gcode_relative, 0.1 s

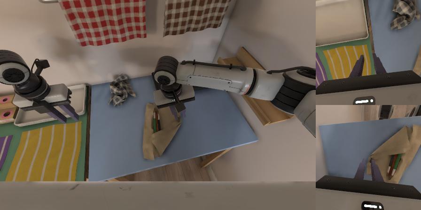R 436 -92 65, 3 -27 -96, -10 96 -27, 21. L 399 338 102, 4 1 -100, 22 -98 0, 34. Base. Head 0 56. Camera 141 0 574, 56 0 -83, 0 -100 0

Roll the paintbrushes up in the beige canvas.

T1 G91 G1 X-3.5 Y6.1 Z2.3 A1.1 B0.1 C0.0 S16.3
